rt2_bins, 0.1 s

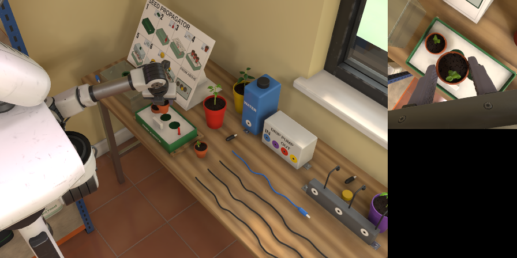R 670 287 143, 26 34 -91, 79 -62 0, 47. Base. Camera 135 -712 1217, 37 56 -74, 82 -57 -2

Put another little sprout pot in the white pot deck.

0 131 132 122 127 127 128 151 128 128 128
